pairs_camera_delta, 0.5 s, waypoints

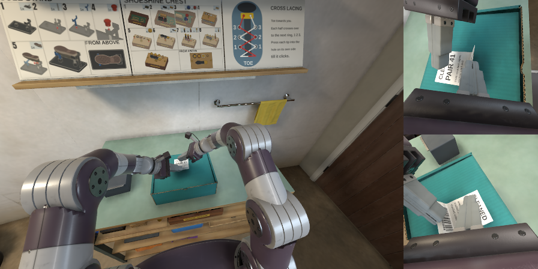R -109 125 716, -76 44 48, 12 -63 76, 0. L -112 168 669, 65 25 72, 18 86 -47, 0. Base. Camera 703, 0 -77 -64

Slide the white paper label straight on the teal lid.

R: position x=-2 y=+17 z=+10 rotation rx=+0.1 ry=-0.1 rz=+0.2 grip=+1 | L: position x=+0 y=+0 z=+0 rotation rx=-0.1 ry=+0.0 rz=+0.1 grip=+1 | base forward=+0 left=+0 turn_left=+0.0
